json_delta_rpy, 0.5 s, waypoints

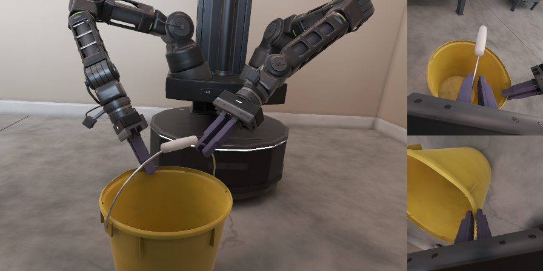R 515 -249 260, 27 48 -84, -83 -33 -45, 8. L 600 -122 355, 41 -66 -63, -73 -65 20, 13. Camera 1199 -187 585, -94 10 -32, 8 99 7

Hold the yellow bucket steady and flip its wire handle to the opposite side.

{"right": {"position": {"x": 0.1, "y": 0.1, "z": -0.5}, "rotation": {"roll": 0.1, "pitch": -0.1, "yaw": -0.1}}, "left": {"position": {"x": -33.7, "y": -30.6, "z": 0.8}, "rotation": {"roll": 11.7, "pitch": -16.4, "yaw": -5.7}}}
